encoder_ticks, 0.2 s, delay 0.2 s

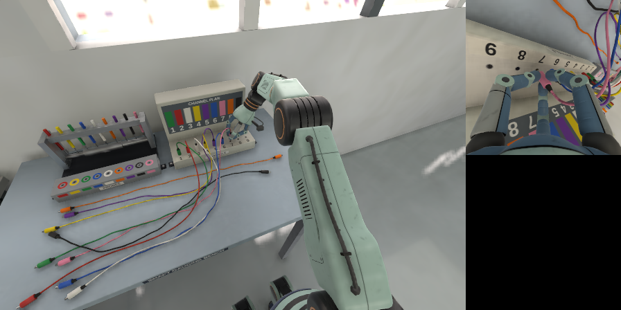R joints 19 51 50 34 80 -109, 626 -82 81, 5 51 -86, 13 85 51, 11, tips 0 -13 144, 11 6 145, -13 6 145. Torso joints 233. Base. Camera 47 177 631, 62 -29 -73, -42 -91 0
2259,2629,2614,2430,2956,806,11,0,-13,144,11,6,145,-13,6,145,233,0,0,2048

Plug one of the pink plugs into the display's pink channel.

2241,2630,2623,2390,2923,829,0,0,-5,140,1,2,139,0,0,139,233,0,0,2048
